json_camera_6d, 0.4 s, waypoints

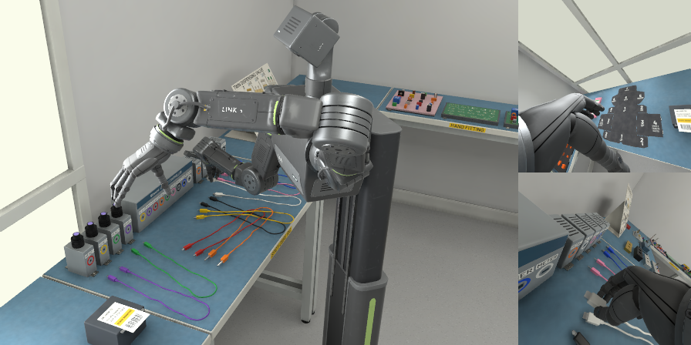R -181 23 2160, -9 86 50, 41 -42 81, 12, tips 12 28 104, 19 52 105, 5 53 105, -8 35 47, -18 35 43. L -231 43 1098, -1 89 46, 96 -13 26, 81, tips 13 10 103, 18 -89 104, 3 -90 105, -11 -90 102, -24 -88 86. Base. Camera 1896, 1 -89 -46
{"right": {"position": [-0.181, 0.023, 2.160], "rotation": [-0.909, -0.271, 0.317, 0.408, -0.423, 0.809], "gripper": 0.012, "thumb": [0.012, 0.028, 0.104], "index": [0.019, 0.052, 0.105], "middle": [0.005, 0.053, 0.105], "ring": [-0.008, 0.035, 0.047], "little": [-0.018, 0.035, 0.043]}, "left": {"position": [-0.231, 0.043, 1.098], "rotation": [-0.293, -0.443, 0.847, 0.956, -0.130, 0.263], "gripper": 0.081, "thumb": [0.013, 0.010, 0.103], "index": [0.018, -0.089, 0.104], "middle": [0.003, -0.090, 0.105], "ring": [-0.011, -0.090, 0.102], "little": [-0.024, -0.088, 0.086]}, "base": [0.000, 0.000, 0.000]}

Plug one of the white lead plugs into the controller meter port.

{"right": {"position": [-0.239, 0.026, 2.188], "rotation": [-0.891, -0.272, 0.365, 0.452, -0.431, 0.781], "gripper": 0.000, "thumb": [0.014, 0.050, 0.096], "index": [0.018, 0.041, 0.101], "middle": [0.005, 0.043, 0.101], "ring": [-0.008, 0.034, 0.048], "little": [-0.018, 0.035, 0.043]}, "left": {"position": [-0.232, 0.043, 1.098], "rotation": [-0.293, -0.444, 0.847, 0.956, -0.129, 0.263], "gripper": 0.081, "thumb": [0.013, 0.010, 0.103], "index": [0.018, -0.089, 0.104], "middle": [0.003, -0.090, 0.105], "ring": [-0.011, -0.090, 0.102], "little": [-0.024, -0.088, 0.086]}, "base": [0.000, 0.000, 0.000]}
